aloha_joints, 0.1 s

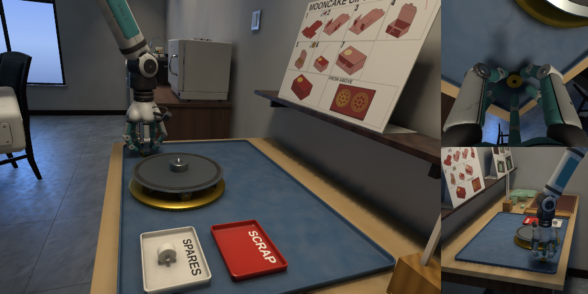R joints -10 25 126 0 29 -135, 472 72 36, 0 0 -100, -82 57 0, 46, tips 0 -31 146, 29 -10 146, 18 25 147, -18 25 146, -29 -9 147. Torso joints 653. Camera 159 -697 342, 59 73 -34, 79 -61 7
[-0.171, 0.441, 2.191, -0.002, 0.509, -2.360, 0.29, 0.000, -0.031, 0.146, 0.029, -0.010, 0.146, 0.018, 0.025, 0.147, -0.018, 0.025, 0.146, -0.029, -0.009, 0.147, 0.653]

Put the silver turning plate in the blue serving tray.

[-0.167, 0.334, 2.235, -0.006, 0.525, -2.356, 0.36, 0.000, -0.038, 0.146, 0.036, -0.011, 0.146, 0.022, 0.031, 0.147, -0.022, 0.031, 0.146, -0.036, -0.012, 0.147, 0.653]
